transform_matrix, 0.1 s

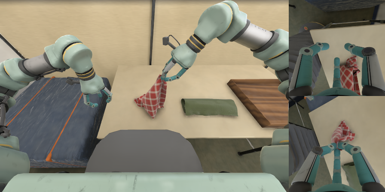R 449 -93 248, 0 50 -87, 61 -69 -39, 2, tips 0 -8 147, 8 5 147, -8 5 147. L 393 214 150, 0 0 -100, 90 44 0, 47, tips 0 31 146, 27 -16 146, -28 -16 146. Base. Head 0 50. Camera 103 0 528, 64 0 -77, 0 -100 0
right matrix: 0.793 0.609 0.000 0.449 0.528 -0.689 0.496 -0.093 0.302 -0.394 -0.868 0.248; gripper: 0.002; thumb: 0.000 -0.008 0.147; index: 0.008 0.005 0.147; middle: -0.008 0.005 0.147
left matrix: -0.436 0.900 -0.001 0.393 0.900 0.436 0.003 0.214 0.003 0.001 -1.000 0.150; gripper: 0.047; thumb: 0.000 0.031 0.146; index: 0.027 -0.016 0.146; middle: -0.028 -0.016 0.146
base: 0.000 0.000 0.000
head: -0.001 0.871

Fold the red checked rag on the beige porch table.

right matrix: 0.856 0.516 -0.003 0.453 0.449 -0.743 0.497 -0.131 0.254 -0.427 -0.868 0.247; gripper: 0.000; thumb: 0.000 0.004 0.140; index: -0.008 -0.004 0.137; middle: 0.008 -0.005 0.137
left matrix: -0.500 0.866 -0.002 0.392 0.866 0.500 0.002 0.199 0.003 0.000 -1.000 0.146; middle: -0.027 -0.016 0.146
